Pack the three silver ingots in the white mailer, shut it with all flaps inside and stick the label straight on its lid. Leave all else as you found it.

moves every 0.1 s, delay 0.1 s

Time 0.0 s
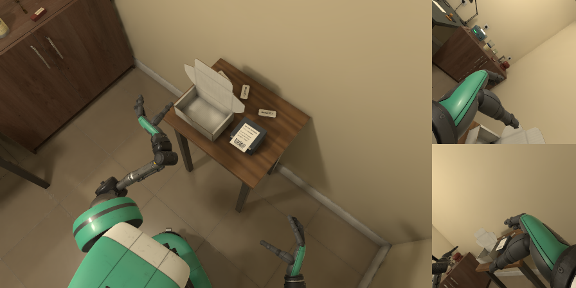C566 R546743284437506577573473563096t515488623i521606624m504606625r487607622l472604602e508789179 L444730396526497597597498474096t515512623i521394624m504394625r487393622l472396602e395787327

hold
Rm500498500
Ri498500500m500481499r500489501l500498501
Ri496500500m500456485r500458494l502476507
Ri495500500m502446462r502437467l506446496
Rm502461457r503452448l507440467
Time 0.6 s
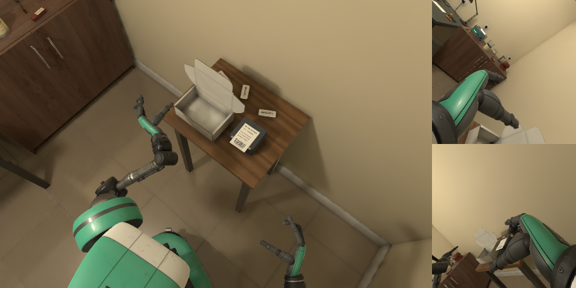C566 R547743284437506577573473562085t515488623i518605624m504570616r487574619l473587608e508789179 L444730396526497597597498474096t515512623i521394624m504394625r487393622l472396602e395787327

Ri498500500m502485471l504464455
Rm501496488l501491467
Rm500499494l500501488
Ri500499500m500500496r500500495l501501494
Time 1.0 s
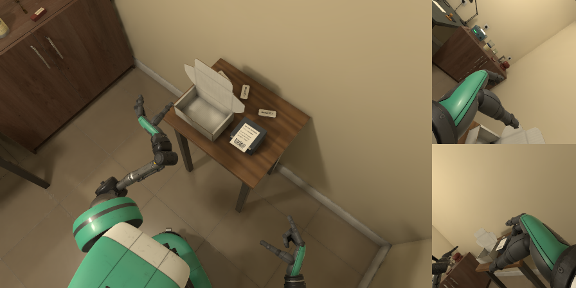C566 R547743284437506577573473562072t515488623i515605624m506543578r490540571l478538564e508789179 L444730396526497597597498474096t515512623i521394624m504394625r487393622l472396602e395787327

R504500499500498495500t500506502i500494502
R510502498500495488500t500511501i500489501
R514503498500493483500t500511501i500485501
R515503498500492482500t500511500i500489500
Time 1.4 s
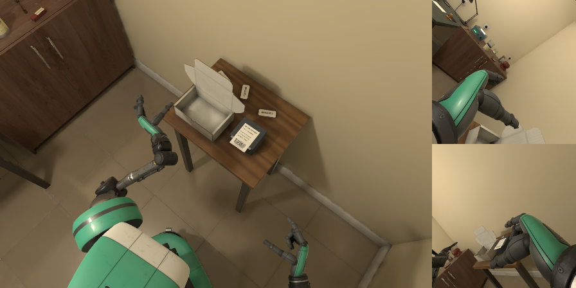C566 R549744284434513574567465565058t515496625i515595626m506544575r490540566l479539560e510788180 L444730396526497597597498474096t515512623i521394624m504394625r487393622l472396602e395787327

R515503498499492481500t500511500i500490500
R515503497499492481500t500511500i500496500
R514503497499492481500t500504500i500496500
R514503497500492481500t500503500i500497500
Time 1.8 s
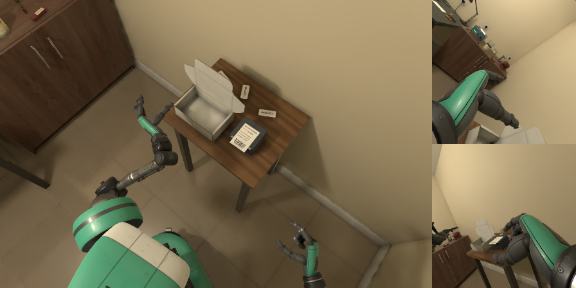C566 R555746282432531567548451572040t515509625i515584626m506544575r490540566l479539559e518783186 L444730396526497597597498474096t515512623i521394624m504394625r487393622l472396602e395787327

R514503498500492481500t500503500i500495500m500500499
R514503498499492481500t501514499i501486499m500500497r500501498l500501498
R514503497499492481500t500501500i500498500m500499500r500501500l500501500
R514503497499492481500i499505500m500500501l500500501
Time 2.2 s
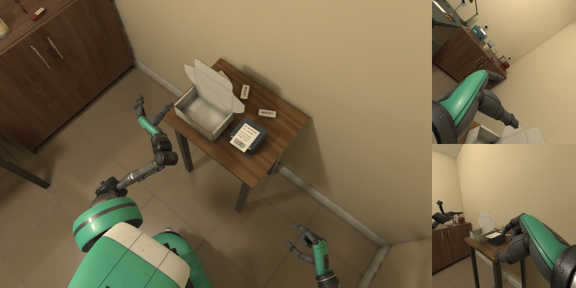C566 R561748281436549559525441577026t516518624i516574625m506544573r490540565l479539558e526777191 L444730396526497597597498474096t515512623i521394624m504394625r487393622l472396602e395787327

R514504497500492482500t499494500
R513503497500492481500
R513503497499492481500
R513503497499492481500
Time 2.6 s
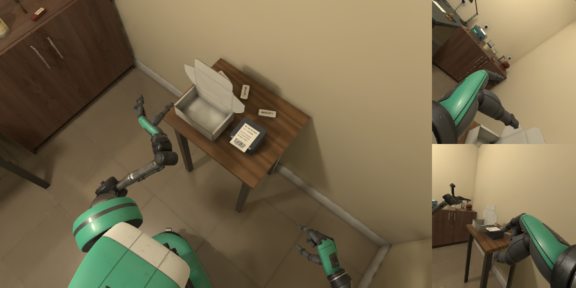C566 R567750280444565552500437578036t515512624i515582626m506544574r490541566l479539560e532770195 L444730396526497597597498474096t515512623i521394624m504394625r487393622l472396602e395787327

R513504497499492481500
R513504498500492481500
R513504497500492481500
R513504497500492481500
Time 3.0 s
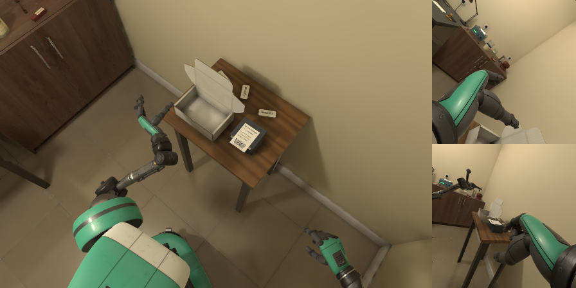C566 R573752278458578546475441577036t515512624i515582626m506544574r490541566l479539560e537762199 L444730396526497597597498474096t515512623i521394624m504394625r487393622l472396602e395787327

R513504497499492481500
R512504497499492481500
R512504497499492481500
R512504496500492481500
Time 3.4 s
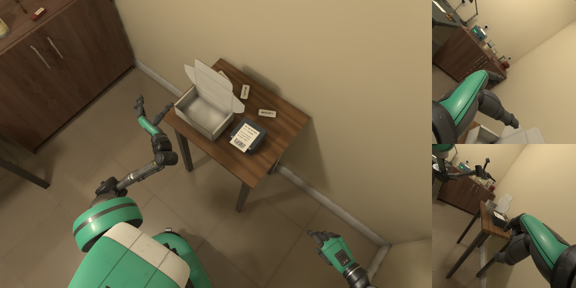C566 R579755277475587542452451573036t515512624i515582626m506544574r490541566l479539560e540755202 L444730396526497597597498474096t515512623i521394624m504394625r487393622l472396602e395787327

R513504496500492481500
R513505496500492481500
R512504497499492481500
R512505496499492481500
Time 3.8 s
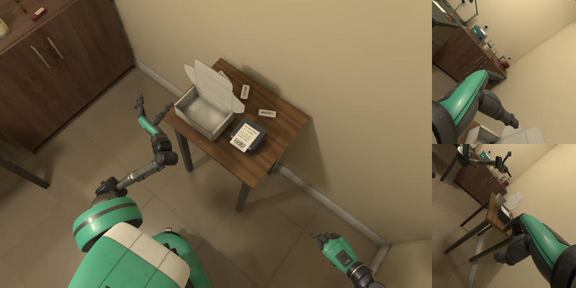C566 R585757275494591540433466566036t515512624i515582626m506544574r490541566l479539560e542750203 L444730396526497597597498474096t515512623i521394624m504394625r487393622l472396602e395787327

R512505496500493481500
R513506496500492481500
R513506497500492481500
R512505496500492481500
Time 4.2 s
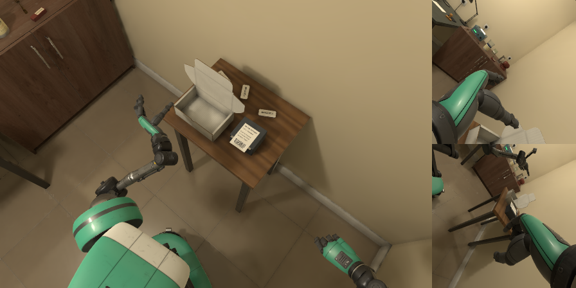C566 R591759274514590540419487558036t515512624i515582626m506544574r490541566l479539560e542748202 L444730396526497597597498474096t515512623i521394624m504394625r487393622l472396602e395787327

R509504497500494486500
hold
R501500500
hold
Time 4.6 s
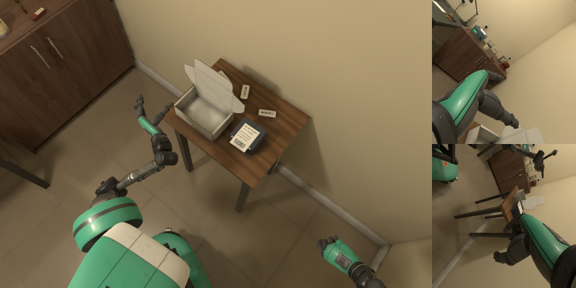C566 R595761273525587542415500552036t515512624i515582626m506544574r490541566l479539560e543748201 L444730396526497597597498474096t515512623i521394624m504394625r487393622l472396602e395787327

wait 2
B502504502
B506512505
B510521509
R499500504499500499500 B513529512
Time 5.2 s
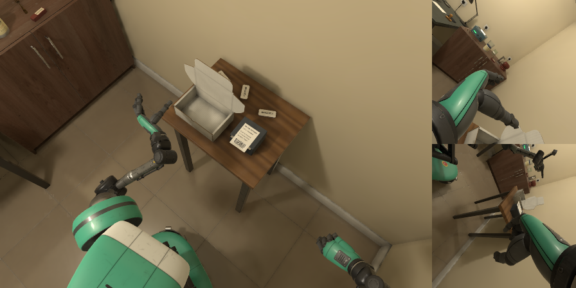C566 R594761277525587542414499552036t515512624i515582626m506544574r490541566l479539560e543748204 L442730398525497597597498475096t515512623i521394624m504394625r487393622l472396602e394787329

B517536516
L499500501 B520543519
B523549522
B525555524
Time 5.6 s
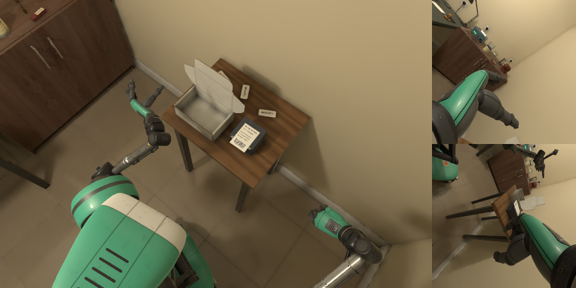C566 R590761302523587543412500547036t515512624i515582626m506544574r490541566l479539560e542748224 L433730416521497598598498479096t515512623i521394624m504394625r487393622l472396602e388787343

B528560526
B529565528
B530567529
B531568530
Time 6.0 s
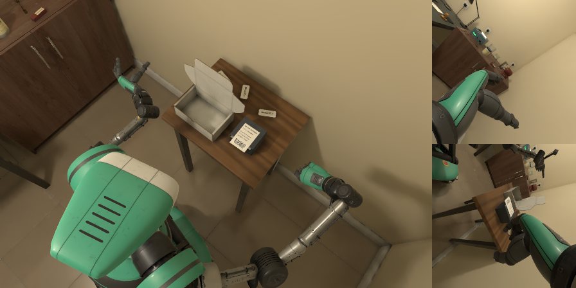C566 R581761341520587544409500541036t515512624i515582626m506544574r490541566l479539560e539748258 L416730443513497599599498487096t515512623i521394624m504394625r487393622l472396602e378787366

B531569530
B531569530
B530567529
B529563528
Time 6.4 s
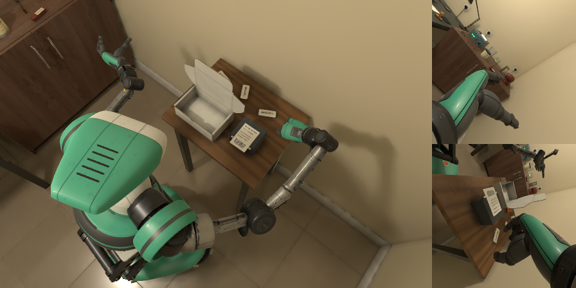C566 R567761384516587546406500533036t515512624i515582626m506544574r490541566l479539560e533748297 L394731472505497600600498495096t515512623i521394624m504394625r487393622l472396602e363787391

B527560526
B525555524
B523550521
B520543519
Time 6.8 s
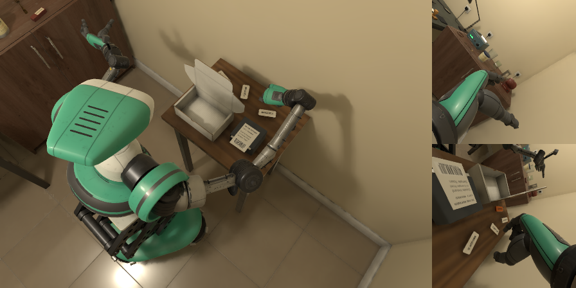C566 R553761419513587547403500526036t515512624i515582626m506544574r490541566l479539560e524748331 L373731495498498600600498502096t515512623i521394624m504394625r487393622l472396602e348787412

B517536516
B513527512
B510519508
B506511505
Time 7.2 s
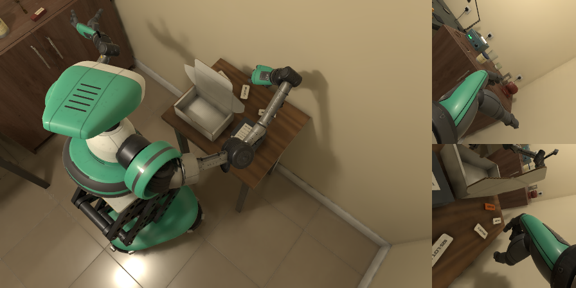C566 R543761440511588547402501522036t515512624i515582626m506544574r490541566l479539560e518748352 L361731508494498600600497506096t515512623i521394624m504394625r487393622l472396602e338787425

hold
hold
hold
hold
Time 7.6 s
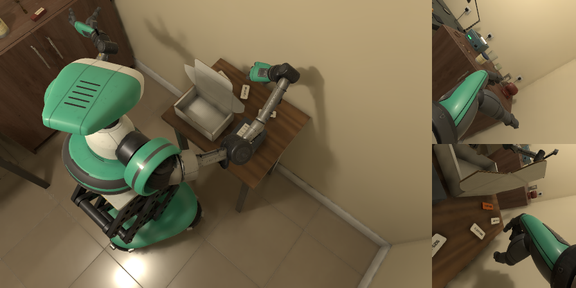C566 R542761442511587547402500521036t515512624i515582626m506544574r490541566l479539560e517748357 L360730509493497600600498507096t515512623i521394624m504394625r487393622l472396602e336787428

Li498500500m500512501r500507501l500501500
Li496500500m500543488r500533498l502518507
Li495500500m501558464r502561474l505549500
Lm502541455r502553453l507561474
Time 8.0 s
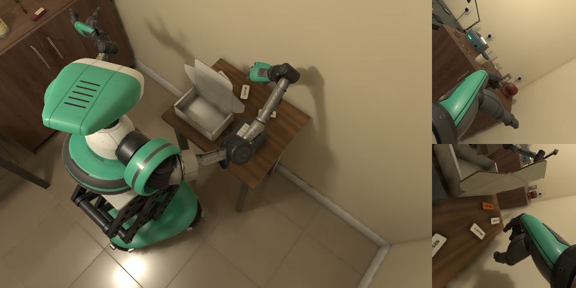C566 R542761442511587547402500521036t515512624i515582626m506544574r490541566l479539560e517748356 L359730509493497600600498507086t515512623i518395624m504427619r487419621l473409608e336787428

Li498500500m502517468r504527453l505541452
Lm501504487l503513463
Lm500502493r500501492l500500483
Lm500500495r500500498
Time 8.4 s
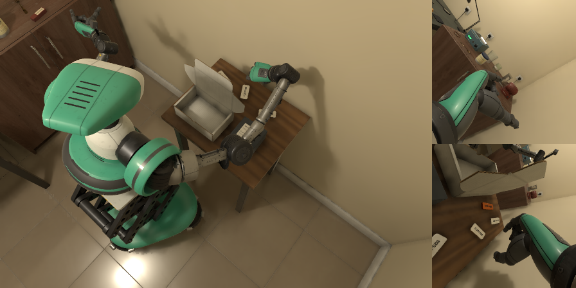C566 R542761442511587547402500521036t515512624i515582626m506544574r490541566l479539560e517748356 L360730509493497600600498507072t515512623i515395624m506456578r490460570l479462564e336787428

R498507505501501499500 Lr500500498l500499497
R494523515503504498500 Lr500500498l501499499
R488538521 Lr500500498l501499499
R483545517500500499500
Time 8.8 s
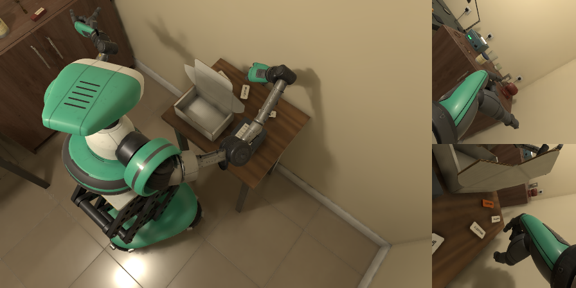C566 R541767446514586549403501525036t515512624i515582626m506544574r490541566l479539560e516750356 L359730509493497600600498507072t515512623i515394624m506456574r490460568l479461560e336787428

R481545512498497501500 Lr500499499
R480543509498497502500
R484539507499498502500
R491534504
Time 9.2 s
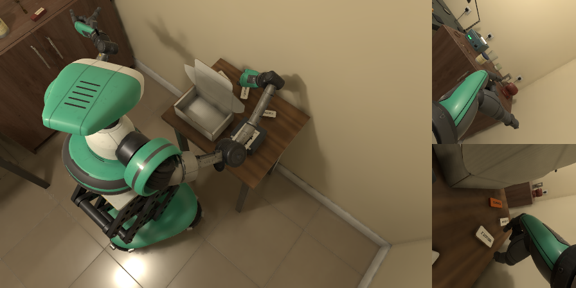C566 R533785451511587547402500522036t515512624i515582626m506544574r490541566l479539560e512759358 L360730509493497600600498507072t515512623i515394624m506456574r490460567l479460560e336787428

R498525500
R500513499
hold
R500499500
